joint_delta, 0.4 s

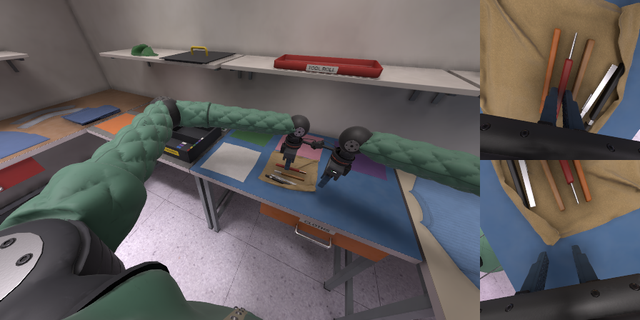R joints 85 44 -91 118 85 -80 -6, 673 -94 824, 2 14 -99, 98 -18 0, 38. L joints 86 35 -94 107 85 -85 -18, 731 56 798, 0 0 -100, -100 1 0, 10. Torso joints 545. Base. Camera 141 34 1313, 69 31 -66, 41 -91 0

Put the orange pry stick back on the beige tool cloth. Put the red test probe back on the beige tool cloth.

L492499496500491506502490 B500500500
